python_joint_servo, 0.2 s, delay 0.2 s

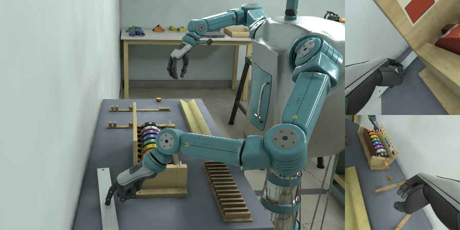R joints 50 104 -52 127 99 -42 -8, 365 -377 206, 0 0 -100, 85 52 0, 20, tips 15 29 125, 24 65 126, 6 64 126. L joints 41 47 -48 89 35 -56 38, 555 318 11, 1 -1 -100, -100 -3 -1, 0, tips 32 -78 94, 29 -112 121, 5 -40 64. Torso joints 361. Base. Camera 531 1236 601, -8 -94 -34, -100 8 3
right.servo_j([0.881, 1.823, -0.913, 2.223, 1.728, -0.741, -0.134])
right.gripper.move(0.020)
right.move_thumb(0.015, 0.029, 0.125)
right.move_index(0.024, 0.065, 0.126)
right.move_middle(0.006, 0.064, 0.126)
left.servo_j([0.715, 0.826, -0.829, 1.560, 0.612, -0.977, 0.668])
left.gripper.move(0.000)
left.move_thumb(0.032, -0.078, 0.094)
left.move_index(0.029, -0.112, 0.121)
left.move_middle(0.005, -0.040, 0.064)
torso.move(0.361)
base.move(0.000, 0.000, 0.000)

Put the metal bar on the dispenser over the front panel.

right.servo_j([0.880, 1.821, -0.911, 2.223, 1.725, -0.744, -0.131])
left.servo_j([0.718, 0.833, -0.830, 1.537, 0.633, -0.967, 0.642])
left.move_thumb(0.033, -0.079, 0.094)
left.move_index(0.028, -0.109, 0.121)
